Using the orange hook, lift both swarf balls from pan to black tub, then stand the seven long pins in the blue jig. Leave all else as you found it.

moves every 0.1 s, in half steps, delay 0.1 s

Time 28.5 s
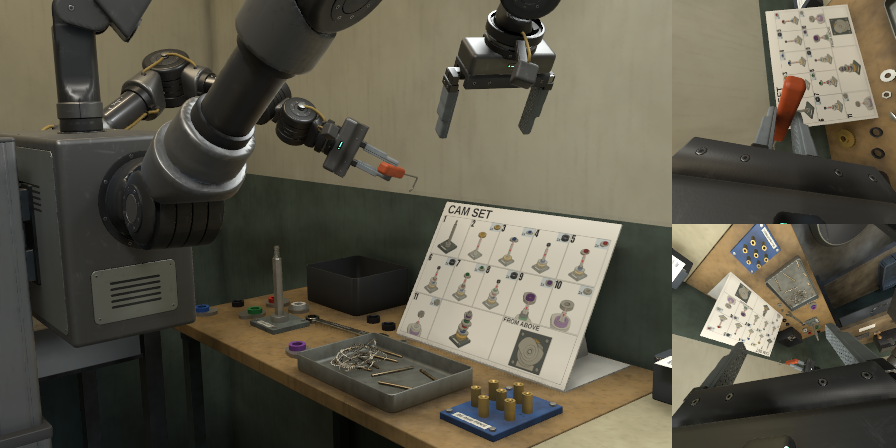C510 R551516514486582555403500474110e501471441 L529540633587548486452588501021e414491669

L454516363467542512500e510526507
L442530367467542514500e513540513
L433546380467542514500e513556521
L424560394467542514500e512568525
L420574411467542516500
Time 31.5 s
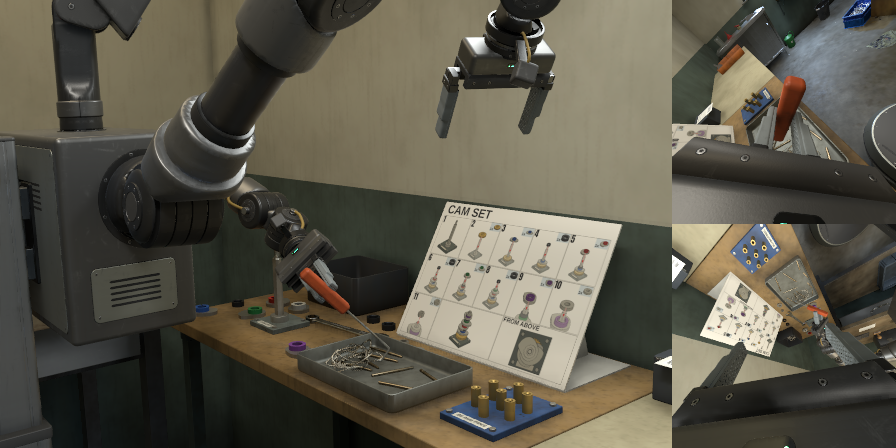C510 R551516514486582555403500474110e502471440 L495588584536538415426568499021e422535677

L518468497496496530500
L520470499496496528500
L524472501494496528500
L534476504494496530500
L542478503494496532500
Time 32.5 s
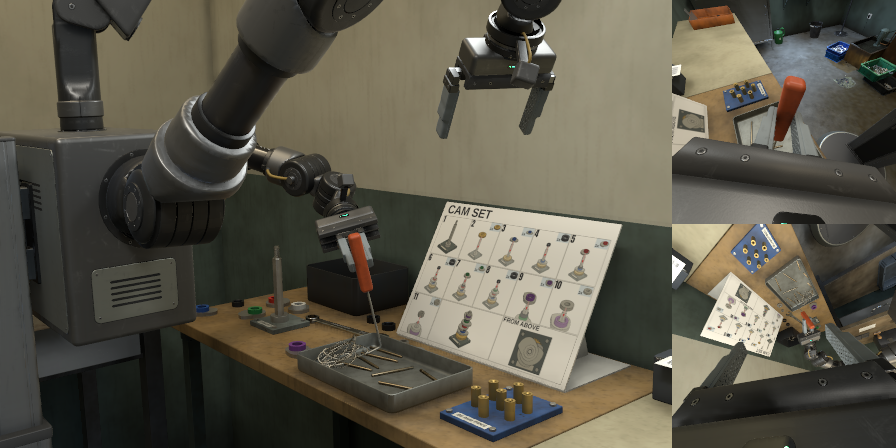C510 R551516514486582555403500474110e501471440 L512576585520546413403520488021e435526667

L534462504497496524500
L520444501499498514500
L506426500
L490410499500500496500
L478404497500500494500
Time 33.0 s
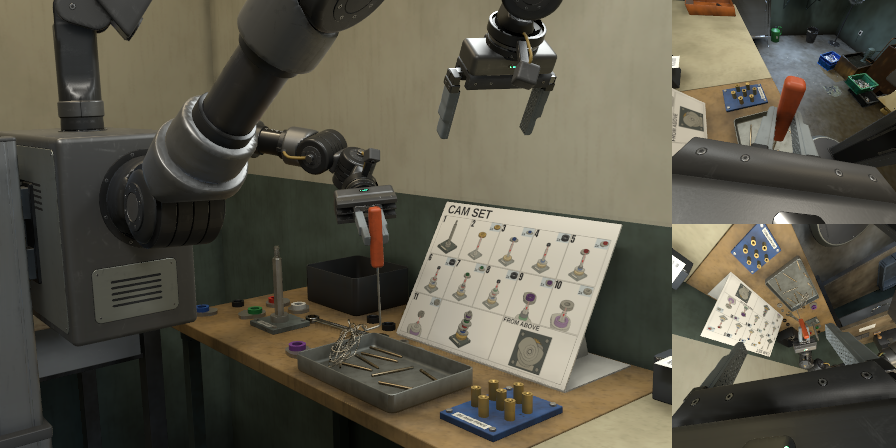C510 R551516514486582555403500474110e501471440 L517563585515547413401506486021e440520661

L472404496501502490500
L474408496501504488500
L480430497501504488500
L488456499502502492500
L494480498500500496500
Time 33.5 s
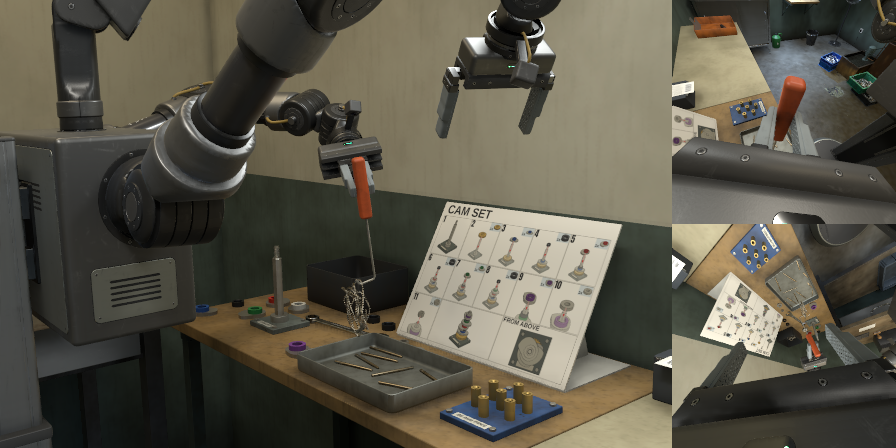C510 R551516514486582555403500474110e502471440 L512543584518547413402514488021e433508664

L498492500
hold
hold
hold
hold
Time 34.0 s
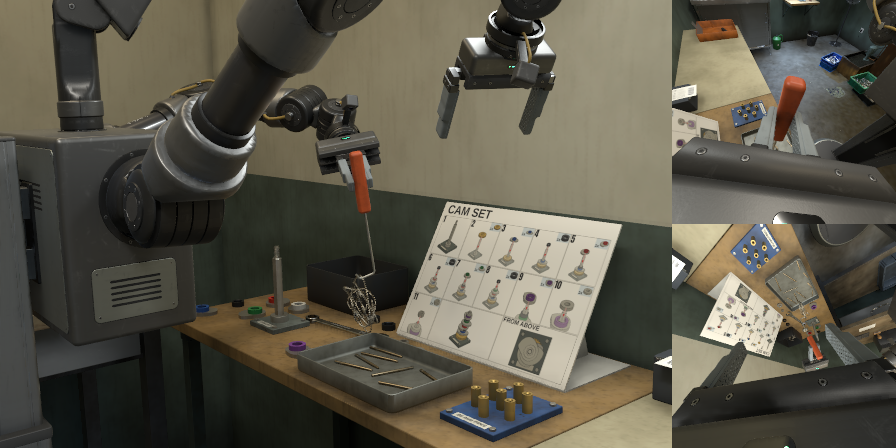C510 R551516514486582555403500474110e501471440 L511541584518546413402515488021e432507665

hold
hold
hold
hold
hold
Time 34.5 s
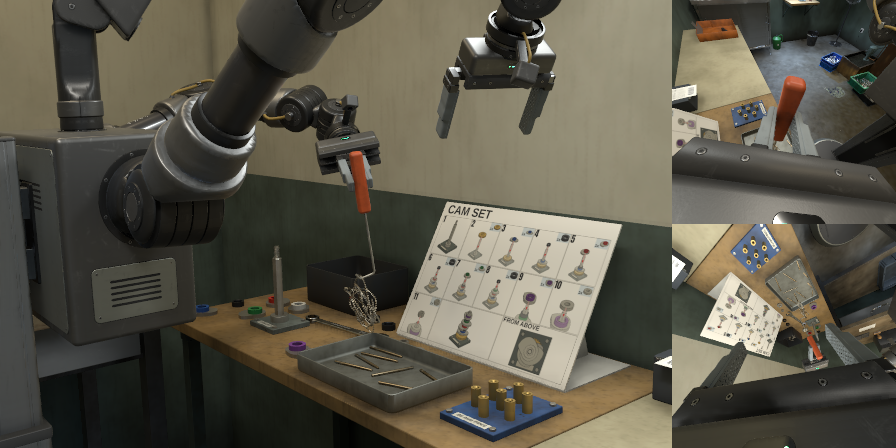C510 R551516514486582555403500474110e501471440 L511541584518546413402515488021e432507665

hold
hold
hold
hold
hold
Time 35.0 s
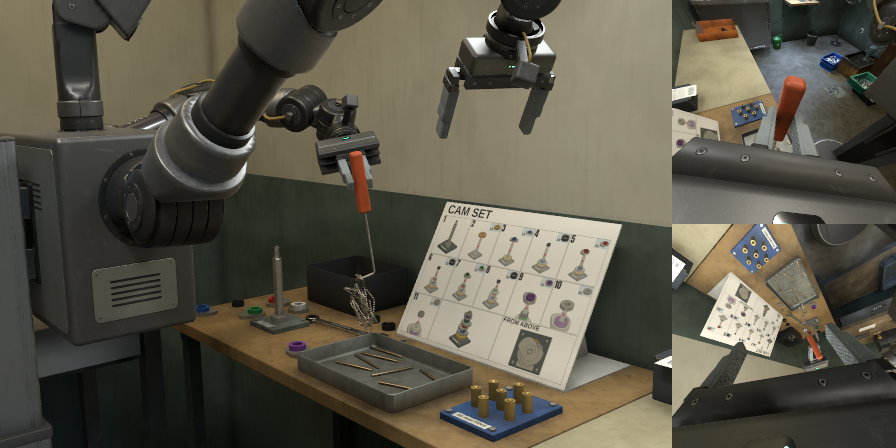C510 R551516514486582555403500474110e501471440 L511541584518546413402515488021e432507665

hold
hold
hold
L503498518504494502500
L508496540508486506500
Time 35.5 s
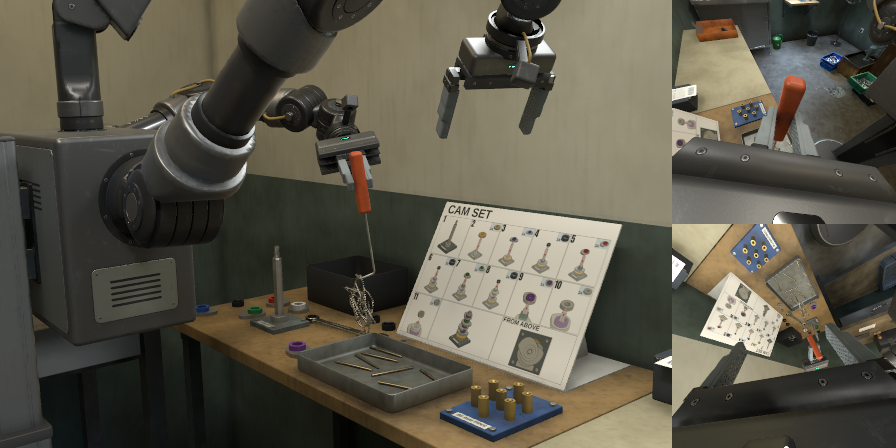C510 R551516514486582555403500474110e501471440 L511541584518546413402515487021e432507665

L519492575517474509500
L524490603523464515500
L530486624527456516500
L530484632527452514500
L530484636527450512500e471438482
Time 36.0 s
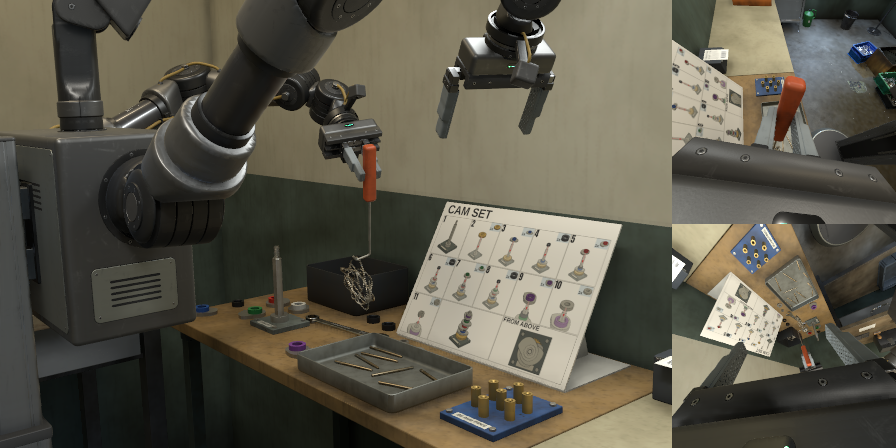C510 R551516514486582555403500474110e501471440 L517539606534562429407510463021e426498665

L530486638527448512500
L530484638525446511500
L530482638524444507500
L531482640524444505500
L531482640522444503500
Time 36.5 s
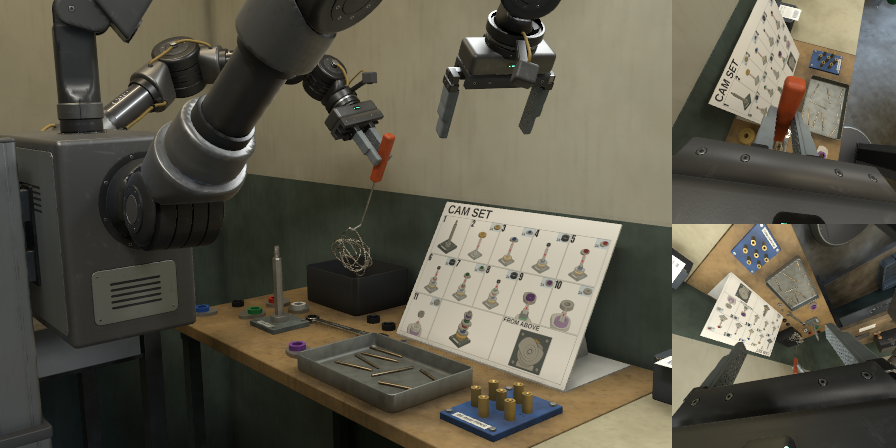C510 R551516514486582555403500474110e501471441 L525535640553577463431514429021e421486661

L529482641522444499500
L529480641522442497500
L529480643522442495500
L527482641519444491500
L526496637519444487500
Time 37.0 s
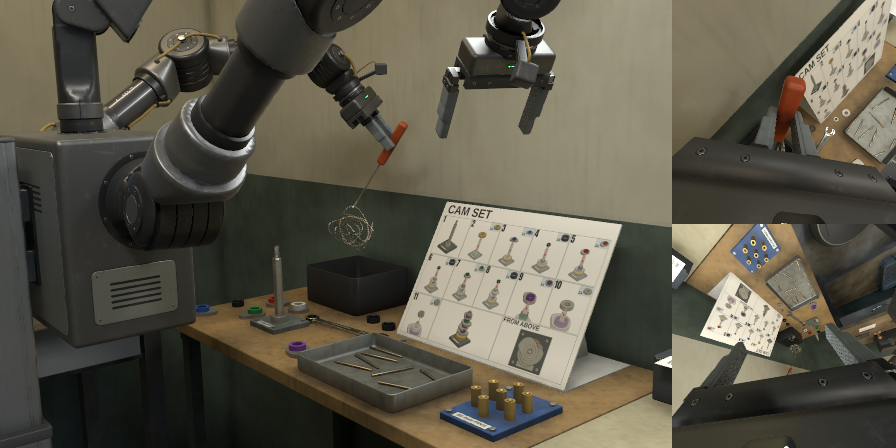C510 R551516514486582555403500474110e501472441 L532530674562578504471528409021e426483654

L524514625519446487500
L517546585521454489500e526542506
L510570537521468491500
L504580494524488497500
L502576470524502503500
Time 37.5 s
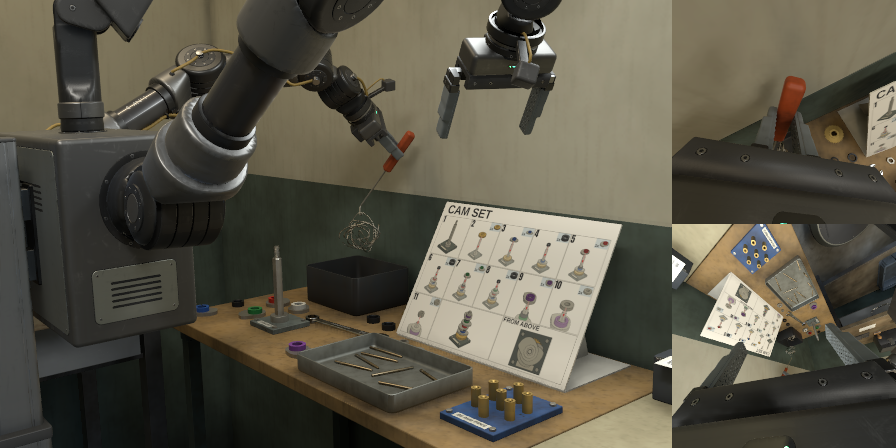C510 R551516514486582555403500474110e501471441 L537539695561569539508544411021e433491654

L504570460525512509500e507526512
L505570458525514511500
L506570460527514510500
L504572460527514510500
L504568460525514511500
